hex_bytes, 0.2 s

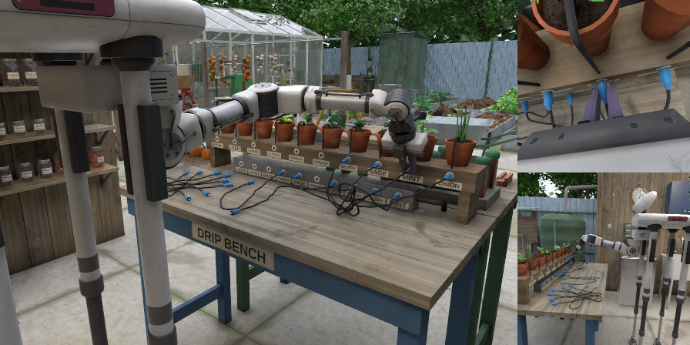R 429 295 1119, 34 85 39, 76 0 -65, 13. Base. Camera 438, 0 26 97, 100 1 0

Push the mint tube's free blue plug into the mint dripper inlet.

81A80080D800800800FF8800800800
